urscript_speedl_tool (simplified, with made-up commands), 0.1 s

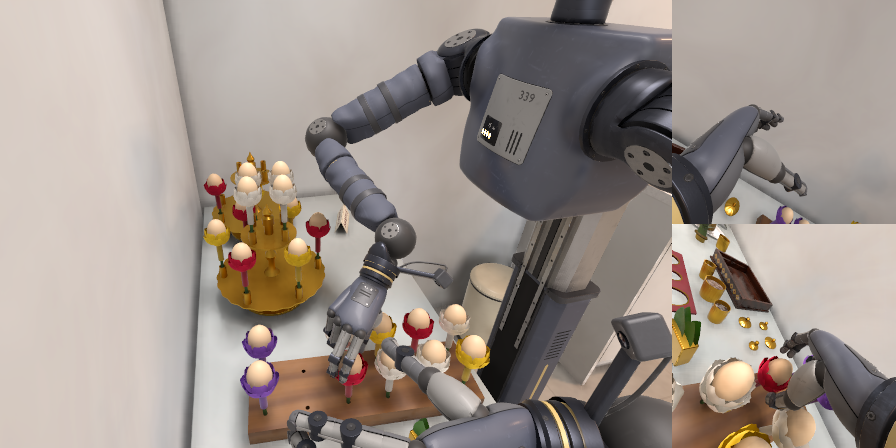R 40 537 421, -21 96 -18, -47 -26 -84, 67, tips 15 5 124, 24 87 125, 6 88 125, -10 40 66, -21 39 59. L 23 284 197, -74 16 65, 67 10 74, 96, tips 15 12 123, 21 -106 124, 4 -106 125, -13 -107 122, -28 -104 102. Base. Camera 691, 2 53 85, 100 -3 0

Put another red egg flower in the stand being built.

right: speedl(in_tool([0.005, -0.015, 0.045, 0.00, 0.00, 0.00]), a=5)
right: rq_move(98)
right: set_thumb([0.000, 0.012, 0.000])
right: set_index([0.000, -0.012, 0.000])
right: set_middle([0.000, -0.011, 0.000])
right: set_ring([0.000, 0.000, 0.000])
right: set_little([0.000, 0.000, 0.000])
left: speedl(in_tool([0.000, 0.000, 0.000, 0.00, 0.00, 0.00]), a=5)
left: rq_move(0)
left: set_thumb([0.000, 0.000, 0.000])
left: set_index([0.000, 0.000, 0.000])
left: set_middle([0.000, 0.000, 0.000])
left: set_ring([0.000, 0.000, 0.000])
left: set_little([0.000, 0.000, 0.000])
set_base([0.000, 0.000, 0.00])
